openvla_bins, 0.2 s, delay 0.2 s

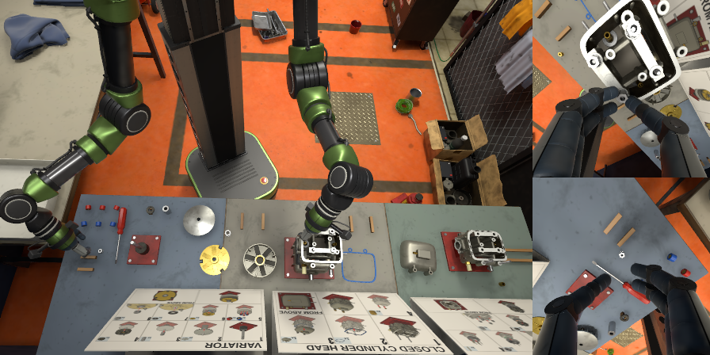R -560 203 924, -4 41 91, -74 -63 25, 25, tips 0 -22 145, 12 20 147, -12 20 147. L 129 144 852, -4 40 91, -67 67 -32, 8, tips 0 13 146, 12 -12 147, -12 -12 147. Base. Camera 1080, 4 -41 -91

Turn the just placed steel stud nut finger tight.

128 128 128 128 128 128 53 128 128 128 128 128 128 128 128 128 129 128 128 126 145 167 6 128 125 127 128 127 128 128 130 128 128 128 128
